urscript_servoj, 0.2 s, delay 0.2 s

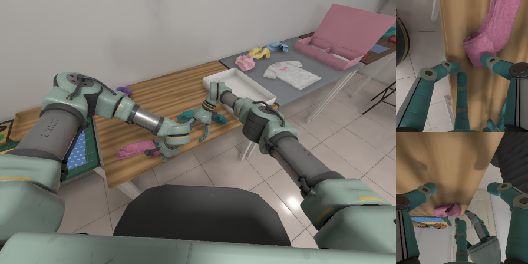R joints 71 -3 -83 27 -101 99 -12, 554 57 837, -34 46 -82, -94 -18 29, 89, tips 0 -53 147, 46 26 146, -46 26 147. L joints 87 21 -123 112 -148 101 130, 444 174 824, 20 38 -90, 43 80 43, 27, tips 0 41 147, 10 -6 146, -10 -6 146. Torso joints 396. Base. Head 3 52. Camera 103 5 1424, 62 3 -79, 5 -100 0
servoj([1.2402, -0.0588, -1.4550, 0.4688, -1.7568, 1.7219, -0.2109]) # right
rq_move(94) # right
set_thumb([0.000, -0.053, 0.147]) # right
set_index([0.046, 0.026, 0.146]) # right
set_middle([-0.046, 0.026, 0.147]) # right
servoj([1.5194, 0.3631, -2.1432, 1.9559, -2.5809, 1.7713, 2.2680]) # left
rq_move(207) # left
set_thumb([0.000, 0.041, 0.147]) # left
set_index([0.010, -0.006, 0.146]) # left
set_middle([-0.010, -0.006, 0.146]) # left
set_torso([0.396])
set_base([0.000, 0.000, 0.0000])
set_head([0.0490, 0.9002])

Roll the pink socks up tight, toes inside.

rq_move(93) # right
set_index([0.046, 0.027, 0.146]) # right
set_middle([-0.046, 0.027, 0.147]) # right
servoj([1.4863, 0.4858, -2.0854, 1.9252, -2.5209, 1.6374, 2.1762]) # left
rq_move(206) # left
set_thumb([0.000, 0.042, 0.146]) # left
set_base([0.000, 0.000, 0.0003])
